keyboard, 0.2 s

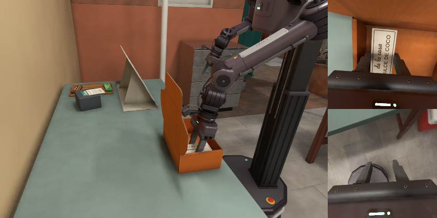R 267 400 1303, -38 92 -2, -5 0 100, 48. L 130 475 640, -20 98 -4, -22 0 97, 52. Base. Camera 1314, 2 45 89, 100 -4 0

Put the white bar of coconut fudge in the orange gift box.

L> a2 f22 s1 x4
